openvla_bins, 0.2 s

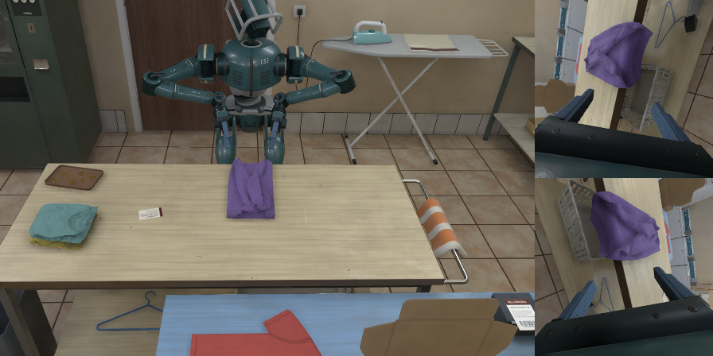R -176 -163 2111, 22 92 -33, 5 -35 -94, 100. L 24 -165 2140, -19 92 -35, -5 35 94, 100. Base. Camera 2050, 3 -80 -59

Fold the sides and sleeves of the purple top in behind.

135 136 136 100 128 126 231 124 137 130 100 128 127 233 128 128 128
